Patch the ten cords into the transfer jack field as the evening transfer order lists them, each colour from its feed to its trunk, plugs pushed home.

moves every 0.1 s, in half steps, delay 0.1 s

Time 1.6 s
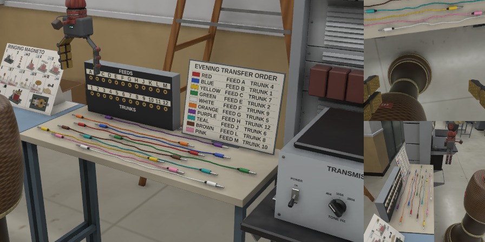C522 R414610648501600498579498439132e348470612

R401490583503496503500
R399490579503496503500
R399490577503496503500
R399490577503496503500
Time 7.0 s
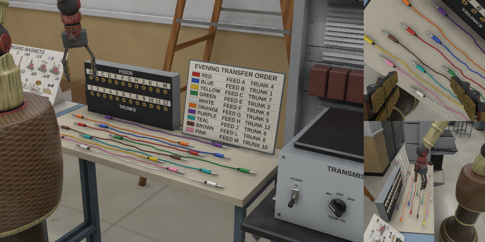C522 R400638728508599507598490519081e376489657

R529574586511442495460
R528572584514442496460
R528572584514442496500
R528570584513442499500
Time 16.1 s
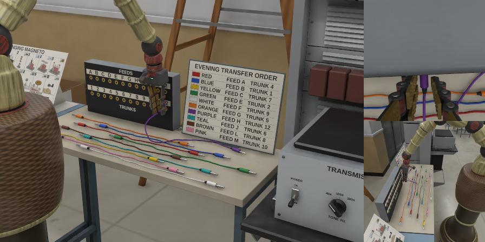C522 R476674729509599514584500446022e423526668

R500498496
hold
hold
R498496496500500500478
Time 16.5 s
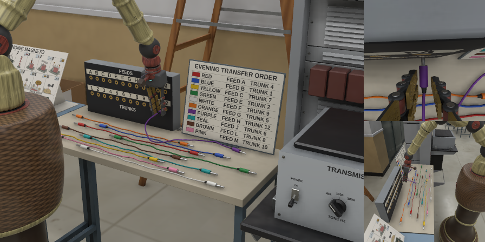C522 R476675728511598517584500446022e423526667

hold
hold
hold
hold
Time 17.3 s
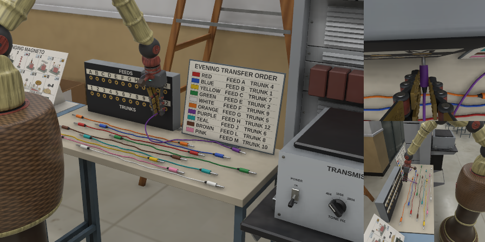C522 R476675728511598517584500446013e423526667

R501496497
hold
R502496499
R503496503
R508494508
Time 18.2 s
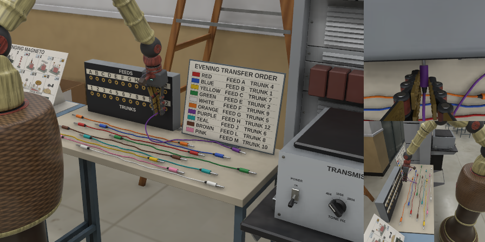C522 R476675729510598515584500446012e424527668

R519492524
R510492513
R508494509504500498500
R503494503
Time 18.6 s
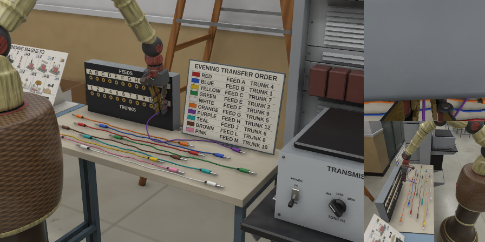C522 R478675731510598516584500446012e424529669

R501496497
R500496496501502497500
hold
hold
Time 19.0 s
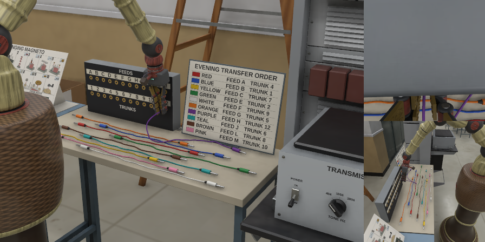C522 R478675731511598517584500446012e424528668

hold
R501496497500500500510
hold
hold
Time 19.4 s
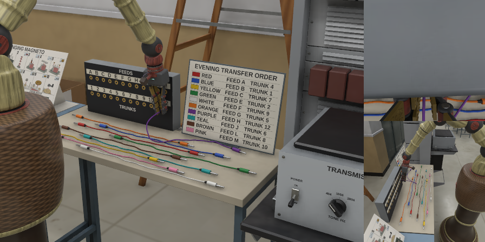C522 R478675731511598516584500446012e424528668

hold
hold
hold
R498492495
R493482490
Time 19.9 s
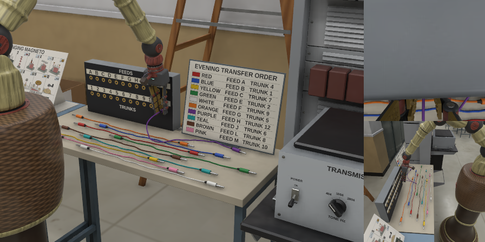C522 R478675731511598516584499446022e424528668

R484468489502498499500
R469458494500494500500
R447460508500482500500
R423472527498468501500
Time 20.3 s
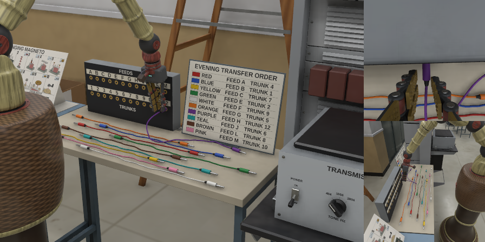C522 R475670730511598517585499448022e421522666

R405486542499456503500
R395494550499448503500
R394498551498444501500
R394498551498442501500
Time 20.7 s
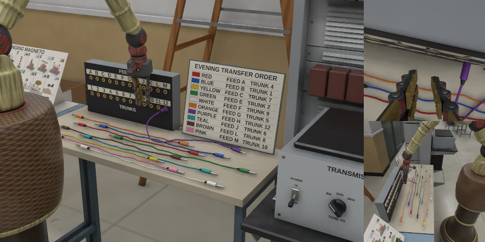C522 R457666738506598518596499473022e413519670

R394498551499442503500
R395502550499442503500
R394508551498442501500
R394510551498442501500
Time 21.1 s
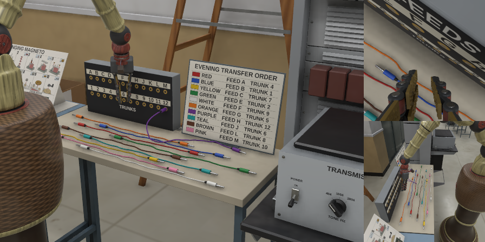C522 R436667750499599517599499514022e403520676

R394510553498442501500
R396512552498444501500
R394512551500444500500
R394512551501444502500
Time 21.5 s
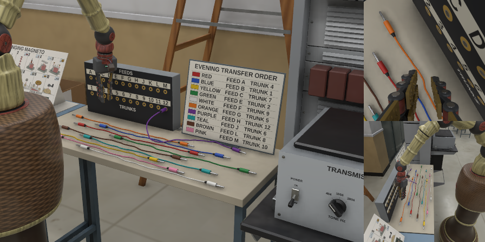C522 R414670761493599513586499552022e393525685

R395512550501446502500
R399512549500452500500
R415510540500464500500
R438506527501478502500
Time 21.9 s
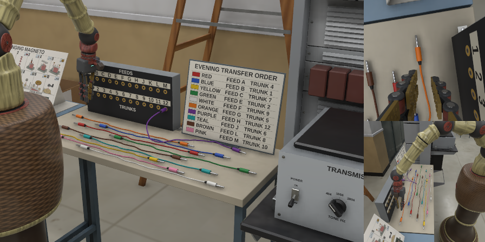C522 R393673773489599508560500580022e382532692

R465500515
R486496504503498501500
hold
hold
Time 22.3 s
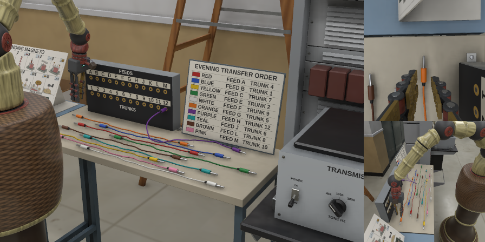C522 R383675777488599507552500585022e377535695

hold
R503506497
R507518495498502501500
R510538489496504502500
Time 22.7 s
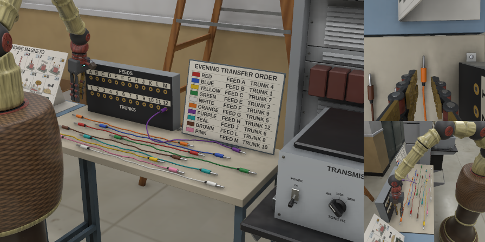C522 R384675777488599508552500585022e377535695

R514552487496506502500
R513560485
R509558490499504503500
R501548493
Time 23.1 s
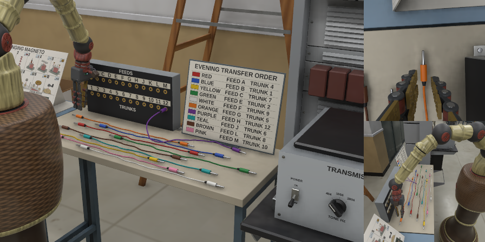C522 R386685775488599505555503584022e380543697

R498536496
R498520496
R499510498
hold
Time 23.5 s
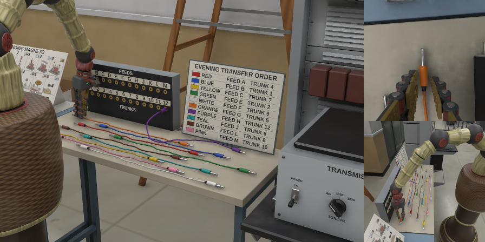C522 R386694775487599505556504583022e380550699

hold
hold
hold
R500498496500500500478
hold
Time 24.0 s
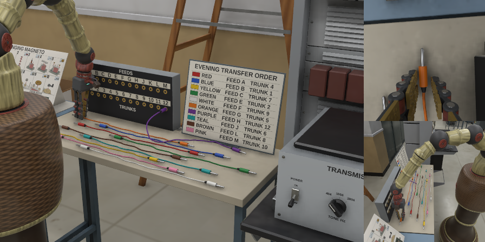C522 R386695775487599505556503583022e380551699

R498500496
R499498498
hold
R501498497502500499500
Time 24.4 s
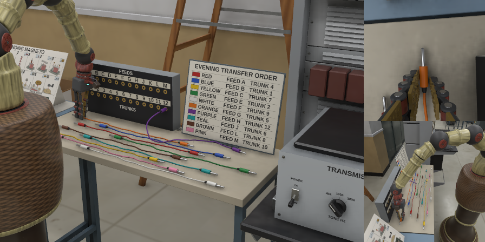C522 R386695775487599505556503583014e380551699

hold
R500496496
R500492496
R503484497500502500500
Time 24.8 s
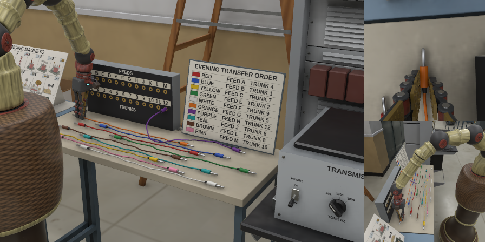C522 R386695775487599505556503583013e380551699

R507468495500508500500
R513458490500514500500
R521456484500528500500
R528462479500542500500
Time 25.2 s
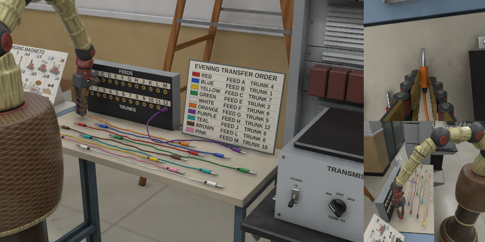C522 R388690774488599506561503579013e381546698

R531468476500550500500
R533472475501554497500
R533472475499556498500
R533472475499556498500
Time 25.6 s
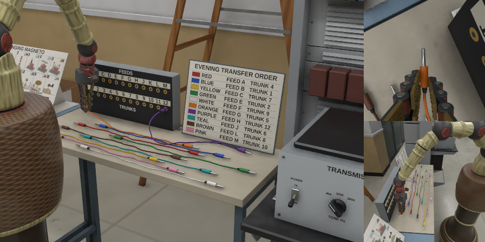C522 R394684770491599511585502552013e383538694

R533472477499554498500
R533472475501554497500
R531472476499556498500
R532472477499556498500
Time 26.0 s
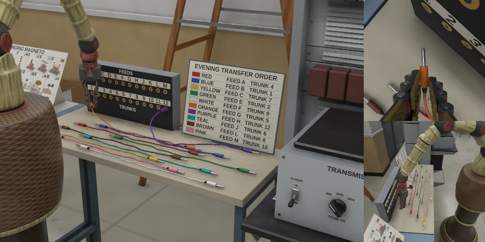C522 R401679765497599514599501516013e385531690

R533472477499556498500
R533472477499556498500
R533472477499556498500
R533470477498554496500
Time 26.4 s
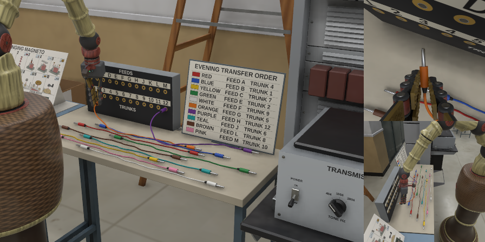C522 R408674761503599514597501476013e386525687

R535474476499546498500
R538478481499536498500
R535494489499522498500
R527508501499512498500
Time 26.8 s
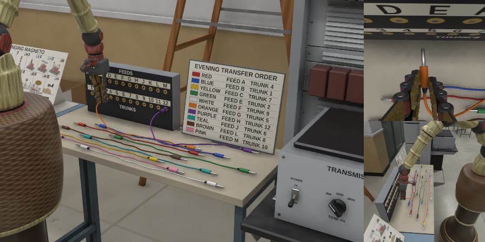C522 R415670757508599512586500449013e388521684

R516516506
R510514507
hold
hold
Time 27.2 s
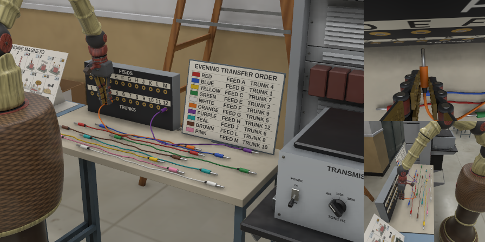C522 R418674759508599511584499446013e390525685

hold
hold
hold
R500496500501500502500
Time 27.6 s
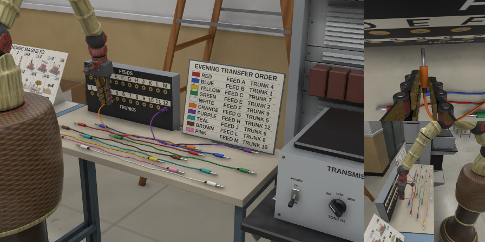C522 R418673758509599511584499446013e390525685

R501496502
R502496505501500502500
R506496508
R511494515
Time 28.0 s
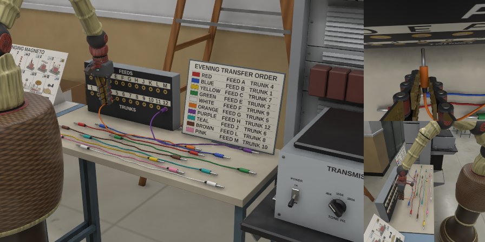C522 R418674760508599511584500446013e390525686

R514494518
R516494521
R518494525
R518492527
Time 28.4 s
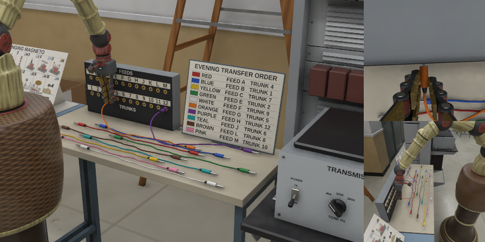C522 R421673763507599511584500446013e391528687

R519492529504500498500
R519490529
R517490528
R511490515
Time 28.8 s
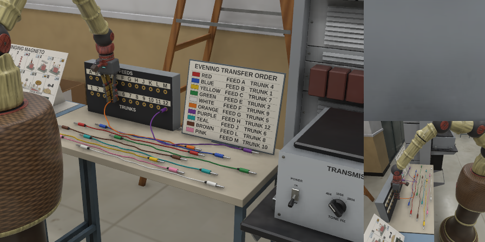C522 R424673767507599510584500446013e393531689

R506492508
R502494504505500498500
R498496496504500498500
R498496495
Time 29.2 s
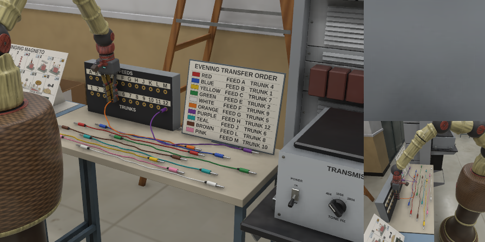C522 R424673767507599511584500446013e393532689

hold
hold
R498494496500500500510
R498494496500500500509
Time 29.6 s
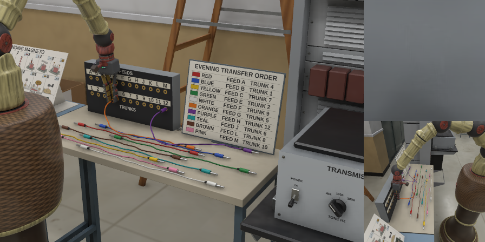C522 R424674767507599511584500446013e393531688

hold
hold
hold
hold
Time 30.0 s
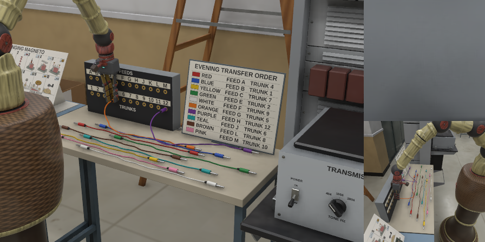C522 R423673767507599511584500446022e393530688

R499492494
R498480490
R494466485500496500500
R489458479500486500500
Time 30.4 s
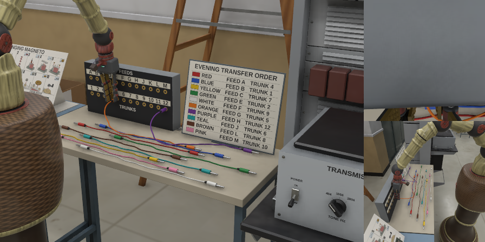C522 R423671766507599511584500446022e392529688

R486464473500472500500
R486478473501460502500
R489492474501450502500
R490498478500444500500
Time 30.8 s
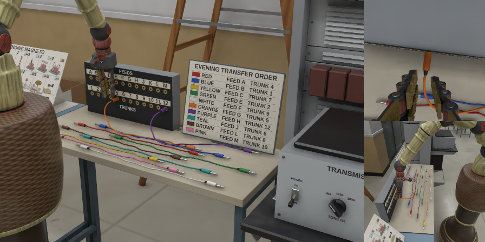C522 R420666762505599513594500465022e391522684

R490496478500442500500
R489496479500444500500
R490496476501444502500
R490496476501444502500
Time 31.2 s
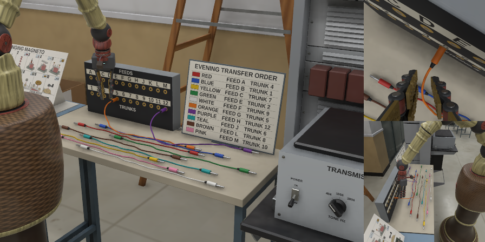C522 R418666758500599514600500505022e392520682

R490496478501442502500
R489498479500442500500
R489496479500442500500
R489496479500444500500
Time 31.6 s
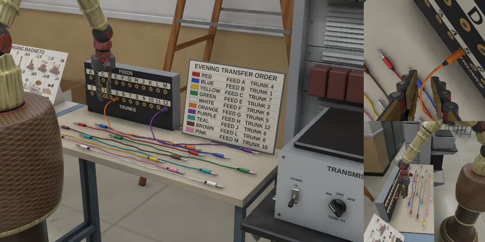C522 R416666754494599512590500544022e393519680

R490496478501444502500
R490496476501446502500
R490496478501454502500
R492498482500466500500
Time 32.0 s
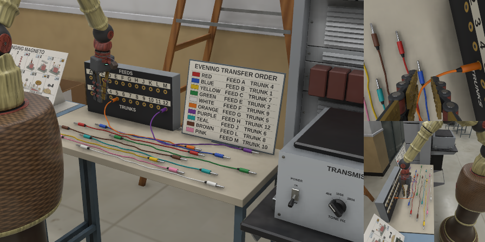C522 R414666750489599509567500575022e394519679

R494498487500480500500
hold
R498496496500498500500
hold
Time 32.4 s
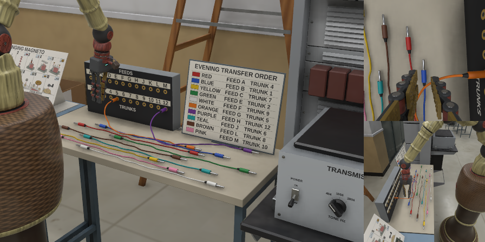C522 R412666748488599508557500582022e394519679

hold
R491496504
R481496511
R463496521
R453496527
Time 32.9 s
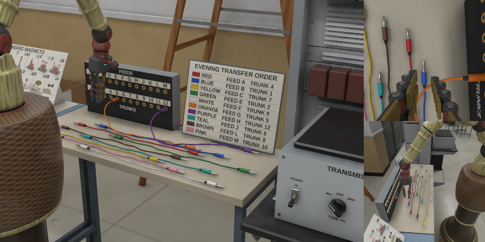C522 R411666750488599508557500582022e392519679

R457496526
R470496517
R487496506
hold
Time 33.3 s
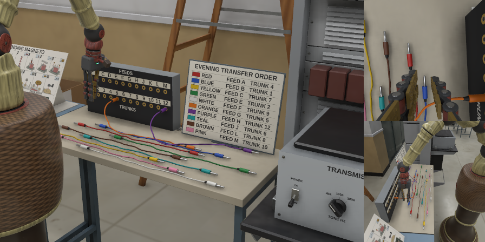C522 R403666755489599507557500582022e388520682

hold
hold
hold
R509500492
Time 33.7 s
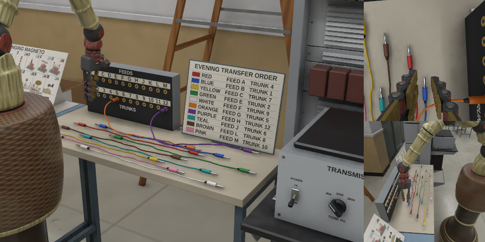C522 R402666755488599508557500582022e388520682

R523506483498500501500
R535518476497500503500
R537530475
R524546481498502501500
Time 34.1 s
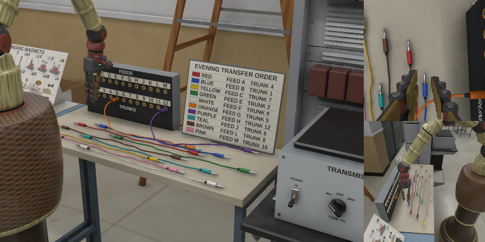C522 R406668753488599507557502582022e390521682

R506556489
R492562497500500500500
R488562499
R491560500
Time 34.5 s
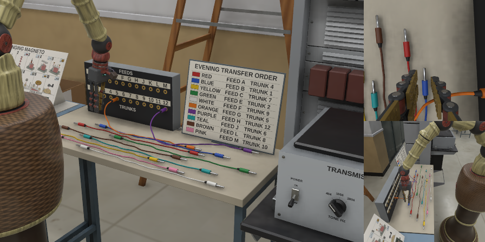C522 R409680751487599505557503582022e393529685

R495554498
R497542499
R498528496
R508512492
